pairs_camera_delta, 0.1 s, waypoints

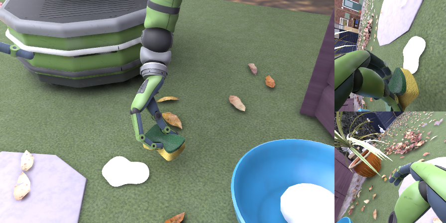R -305 -69 514, 85 52 -4, -42 63 -66, 118, tips 15 -28 141, 23 110 144, 6 110 144. L -8 68 697, 45 88 15, 70 -45 55, 41, tips 15 -8 146, 24 -65 145, 6 -63 145. Camera 559, -3 -79 -61

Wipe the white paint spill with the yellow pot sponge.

R: position x=+0 y=+0 z=+0 rotation rx=-0.1 ry=+0.0 rz=+0.0 | L: position x=-48 y=+20 z=-1 rotation rx=+0.2 ry=+4.0 rz=+3.0 grip=-16 thumb thumb_x=+0 thumb_y=-3 thumb_z=+0 index index_x=+0 index_y=+4 index_z=-1 middle middle_x=+0 middle_y=+3 middle_z=-1
